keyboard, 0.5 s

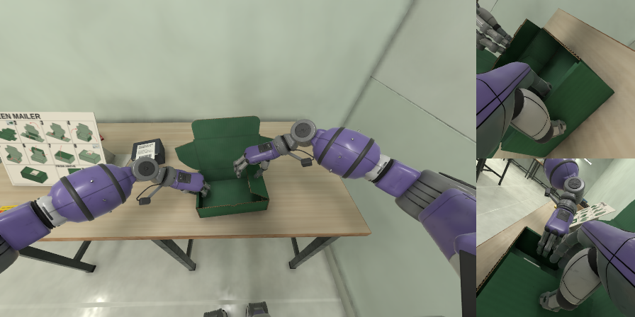R 34 437 338, -31 95 -3, -95 -31 -8, 47, tips 15 15 125, 23 78 125, 6 77 125, -10 40 66. L -144 529 319, 12 96 23, -99 13 -1, 5, tips 15 -35 123, 23 -56 124, 6 -55 124, -10 -44 55. Base. Camera 572, 0 73 69, 100 0 0

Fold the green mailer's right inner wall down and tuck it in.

R> d3 f30 w1 l1 x2 thumb 0 -2 0 L> x5
